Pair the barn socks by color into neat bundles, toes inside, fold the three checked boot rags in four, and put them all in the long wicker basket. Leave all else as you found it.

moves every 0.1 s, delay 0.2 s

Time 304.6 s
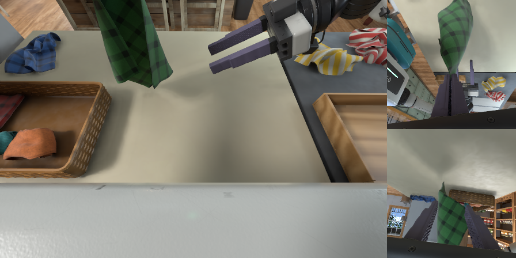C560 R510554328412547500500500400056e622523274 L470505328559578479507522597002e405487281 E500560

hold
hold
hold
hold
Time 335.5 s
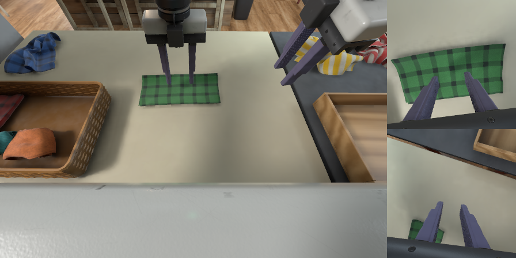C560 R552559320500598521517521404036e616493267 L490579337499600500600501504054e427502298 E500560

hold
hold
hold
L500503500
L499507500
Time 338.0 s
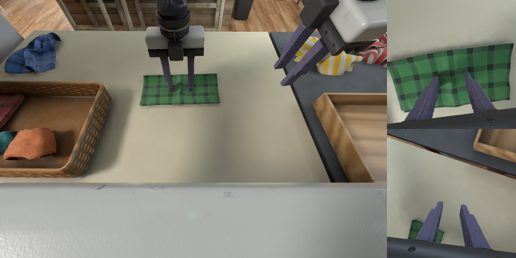C560 R552559321500598521517521404036e616493267 L490587337500600500600500505044e427506299 E500560

L499502499500500500500
L499502499500500500495
hold
L500502500
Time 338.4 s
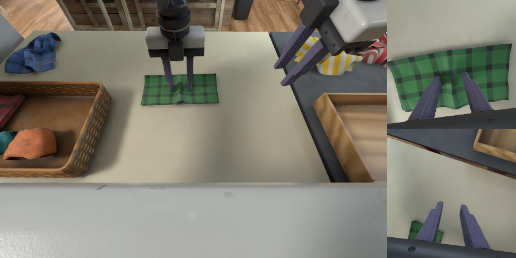C560 R552559321500598521517521404036e616493267 L490586337500600500600500505040e427506299 E500560

hold
L500502500500500500494
hold
hold
hold
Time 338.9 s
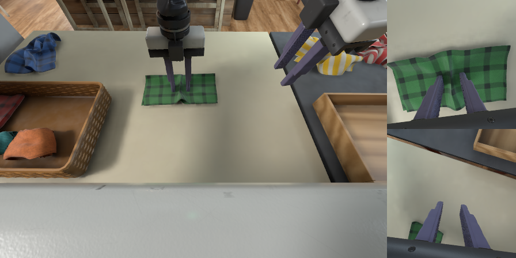C560 R552559321500598521517521404036e616493267 L490587337500600501600500505034e427506299 E500560

L499502500500500500495
hold
hold
hold
L500502499499500501494
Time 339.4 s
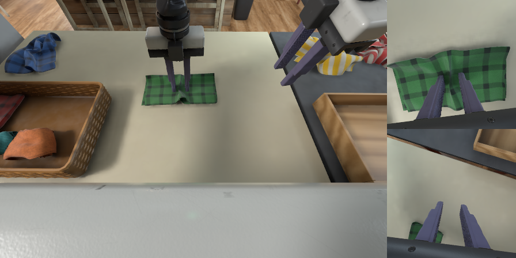C560 R552559321500598521517521404036e616493267 L490586337500600501600500505029e426506299 E500560

hold
hold
L500502500500500500500
L500502500500500500495
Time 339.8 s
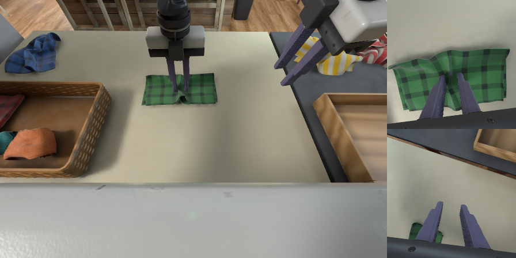C560 R552559321500598521517521404036e616493267 L490586337500600500600500505023e427506299 E500560

hold
L499502499
hold
L499502499500500500494
hold
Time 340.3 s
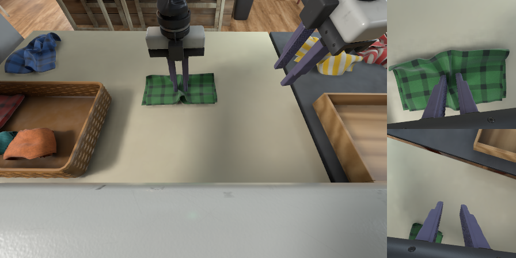C560 R552559321500598521517521404036e616493267 L490586337500600500600500505019e427506299 E500560

hold
hold
L500502500499500501493
L500502500499500501493
L500503499500500500500
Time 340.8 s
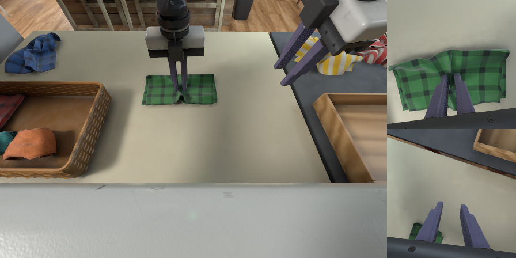C560 R552559321500598521517521404036e616493267 L490586337500600501600500505006e427506299 E500560

hold
hold
L500503499500500500490
hold
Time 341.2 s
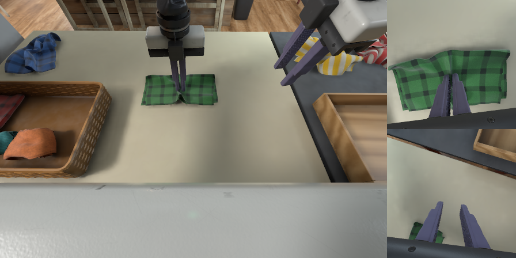C560 R552559321500598521517521404036e616493267 L490586337500600501600500505005e427506299 E500560

hold
L499503499499500501500
hold
hold
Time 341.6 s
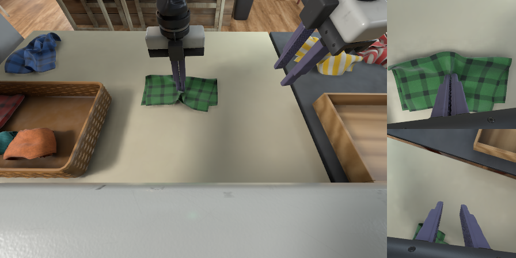C560 R552559321500598521517521404036e616493267 L490586337500600501600500505002e427506299 E500560

hold
L499503499500500500510
hold
hold
hold
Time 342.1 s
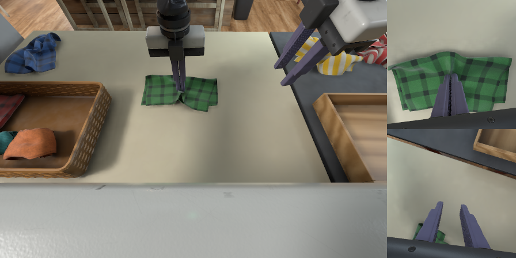C560 R552559321500598521517521404036e616493267 L490586337500600501600500505002e426506299 E500560

hold
hold
L500502500499500500507
hold
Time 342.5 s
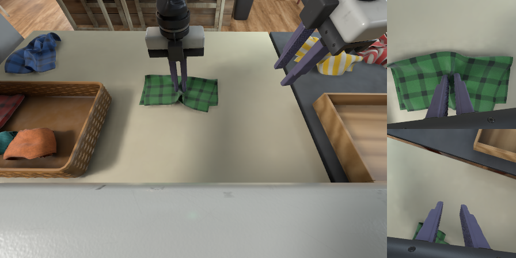C560 R552559321500598521517521404036e616493267 L490587337500600501600500505012e426506299 E500560

hold
hold
L500502499500500501507
hold
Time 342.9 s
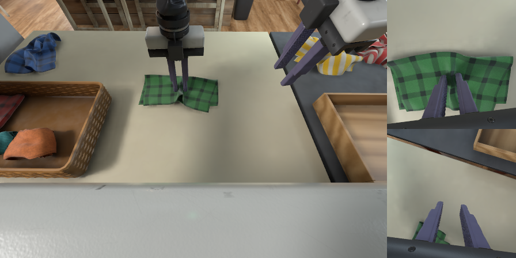C560 R552559321500598521517521404036e616493267 L490587337500600500600500505018e426506299 E500560

hold
hold
L500502500500501500507
hold
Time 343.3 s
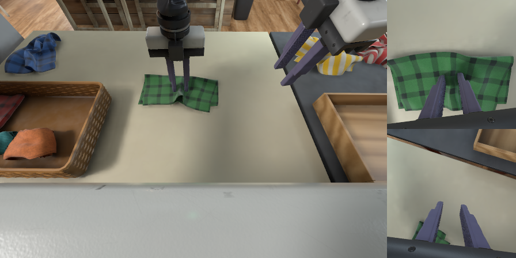C560 R552559321500598521517521404036e616493267 L490586337499600500600501505025e427506299 E500560

hold
hold
L500502499500500500507
hold
hold
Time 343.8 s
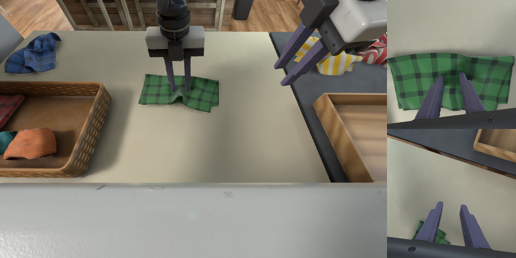C560 R552559321500598521517521404036e616493267 L490587337500600500600500505038e426506299 E500560

hold
L501502500499500500508
hold
hold
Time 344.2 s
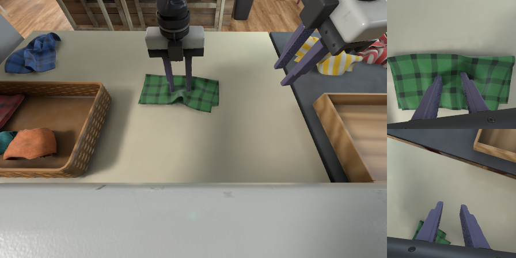C560 R552559321500598521517521404036e616493267 L490587337500600500600500505046e427506299 E500560

L500502499
L500502499500500500507
hold
hold
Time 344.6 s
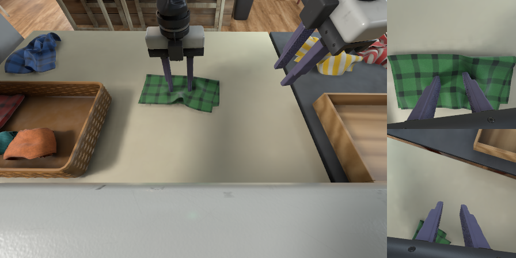C560 R552559321500598521517521404036e616493267 L490587337500600500600500505053e426506299 E500560

hold
L501502500500500500507
hold
hold
hold
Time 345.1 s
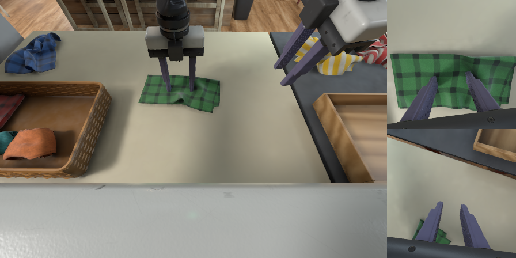C560 R552559321500598521517521404036e616493267 L490587337500600500600500505059e426506299 E500560

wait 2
L500500500
L500496501
L500492503
L501490503
L501492502
L500496501
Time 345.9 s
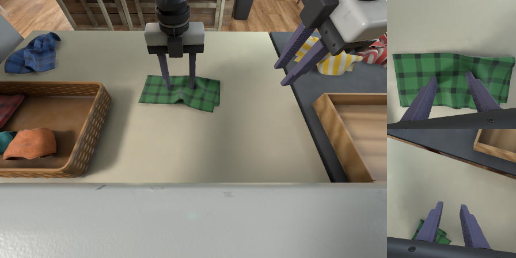C560 R552559320500598521517520404036e616493267 L490584338500600500600500505060e427505298 E500560

hold
hold
L500500505500503500497
L501500510500506500500
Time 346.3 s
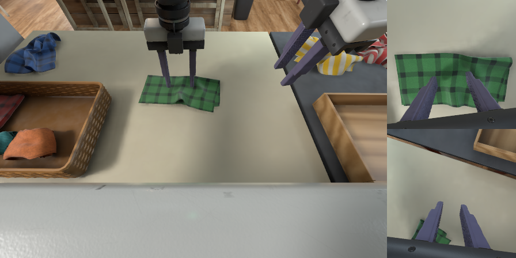C560 R552559320500598521517521404036e616493267 L490583338500600500600500505060e427505298 E500560

L502501514500507500500
L503502516500508500495
L502502515500508500500
L502502512500507500500
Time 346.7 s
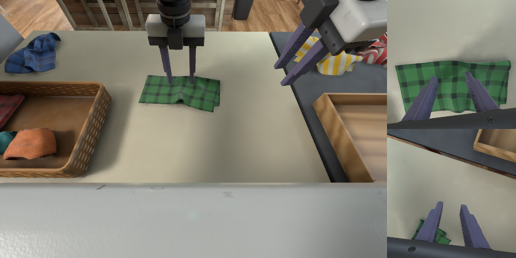C560 R552559320500598521517521404036e616493267 L491583343500600500600500494052e430507300 E500560

L501504507
L501507502501501500500
L500508501
L500507500e500500500
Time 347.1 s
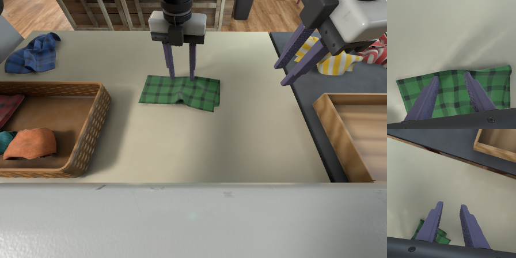C560 R552559320500598521517521404036e616493267 L491585347500600500599500488052e432509300 E500560

L500504500e502498500
hold
hold
hold
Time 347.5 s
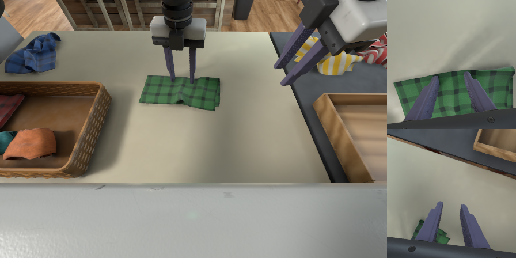C560 R552559320500598521517521404036e616493267 L491586347500600500599500488052e433509300 E500560

L500502500500500500494
hold
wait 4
L500501500500500500496
hold
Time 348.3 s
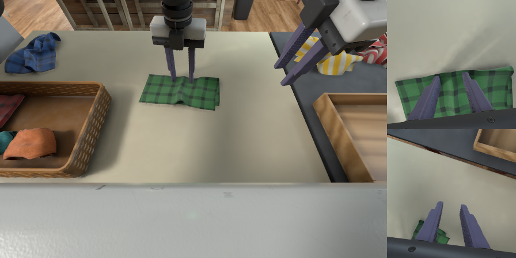C560 R552559321500598521517521404036e616493267 L491586347500600500599500488046e433509300 E500560

hold
hold
L499502500500500501494
hold
hold
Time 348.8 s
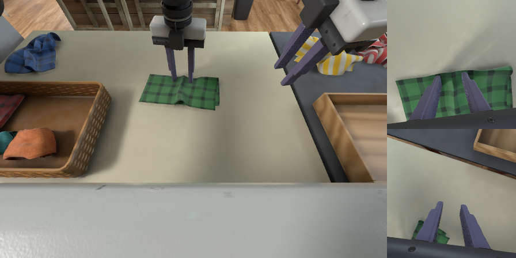C560 R552559321500598521517521404036e616493267 L491586347500600500599500488036e433509300 E500560

hold
L500502499500500500496
hold
hold
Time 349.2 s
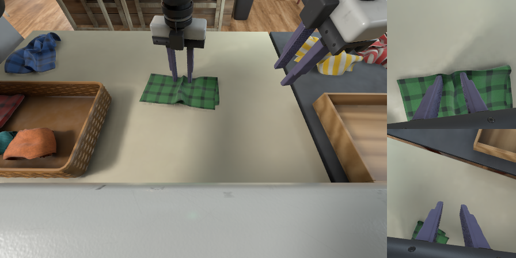C560 R552559321500598521517521404036e616493267 L491586347500600501599500488033e433509300 E500560

hold
L499501500499500500495
hold
L500502500
hold
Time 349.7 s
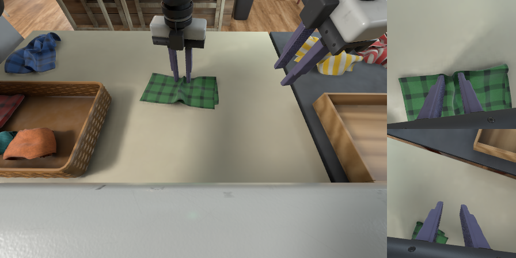C560 R552559320500598521517521404036e616493267 L491586347500600500599500488028e433509301 E500560

L500501500500500500495
hold
hold
hold
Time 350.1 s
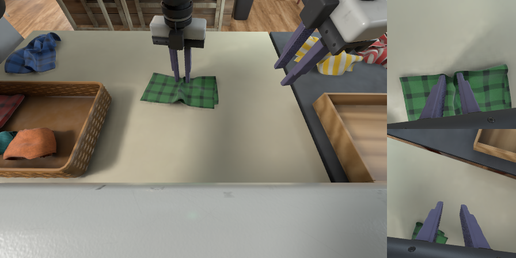C560 R552559321500598521517521404036e616493267 L491586347500600500599500488023e433509301 E500560

L500502500500500500495
hold
hold
hold
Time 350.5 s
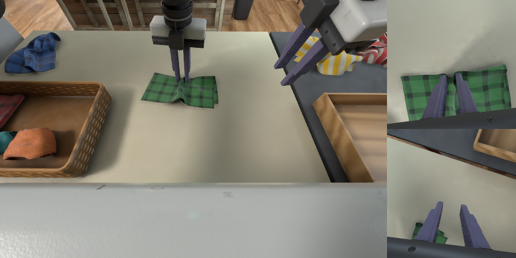C560 R552559321500598521517521404036e616493267 L491586347500600500599500488019e433509301 E500560

L500502500500500500494
hold
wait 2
L500502500500499500493
L500502500500499500493
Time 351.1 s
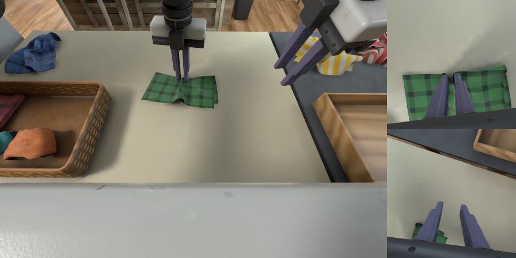C560 R552559321500598521517521404036e616493267 L491586347500600500599500487013e433509301 E500560

L500502500500500500500
hold
hold
hold
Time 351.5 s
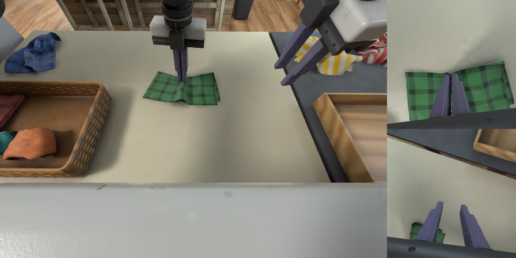C560 R552559321500598521517521404036e616493267 L491586347500600500599500488003e433509301 E500560

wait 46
L500499500502500500500
L500493500506500500500
L500487500508500499495
L500482500509500498500
L500482500509500498500
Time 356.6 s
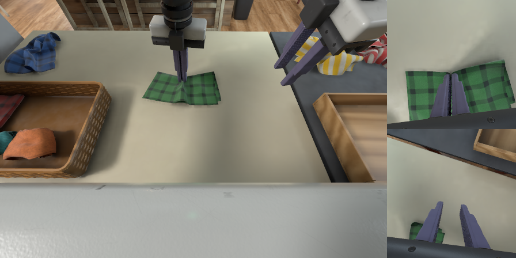C560 R552559320500598521517520404036e616493267 L491584347500600506599501488003e430506299 E500560

L500485500509500499500
L500490500506500500500
L500495500503500500500
hold
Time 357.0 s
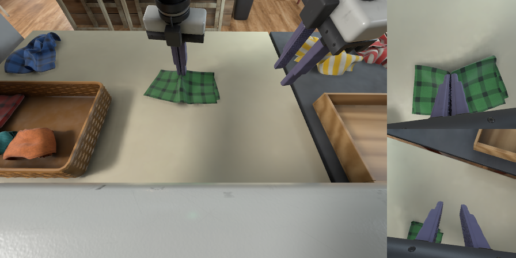C560 R552559321500598521517520404036e616493267 L491577347502598520599500488002e425501297 E500560

hold
L499495500504500499500
L499489499508500499500e492487493
L500483498509500499500e492483491
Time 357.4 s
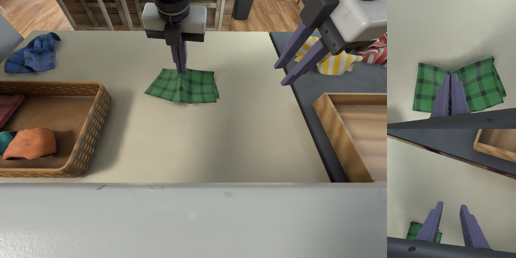C560 R552559320500598521517520404036e616493267 L491576347502598521599500488002e424500296 E500560

L500480497508500499500
L500478497508500499500
L499476497509500499500
L500475497509500499500
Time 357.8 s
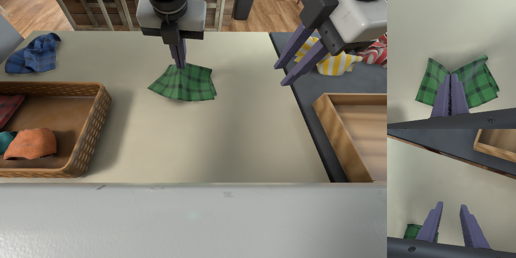C560 R552559320500598521517520404036e616493267 L491569346504594535599500488002e420493292 E500560

L499476497509500499500
L498476496508501499500e492486488
L497475496508501499500e490486486
L495474495508501499500e488488486
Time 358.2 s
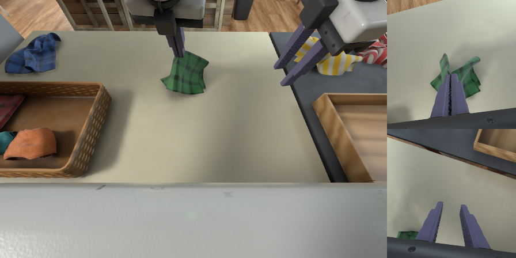C560 R552559320500598521517520404036e616493267 L491558344505588547599501488002e416487287 E500560

L495474495507502499500e487489486
L494474495507502499500
L494476495508502499500
L495481497508502499500
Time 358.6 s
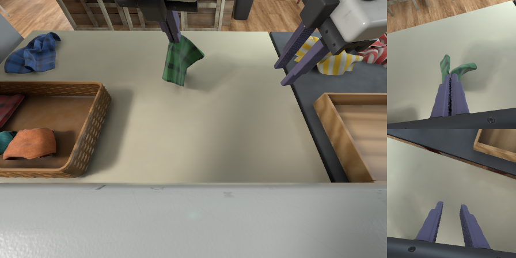C560 R552559320500598521517520404036e616493267 L489546342508582557599500485002e411482281 E500560

L497486498507501499500
L499492499504501499500
hold
L500500500500500500500
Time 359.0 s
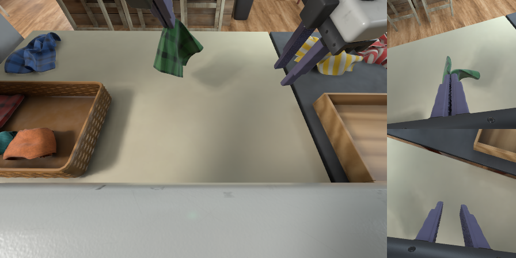C560 R552559320500598521517520404036e616493267 L487539341511575566599500483002e407481277 E500560

hold
hold
hold
hold
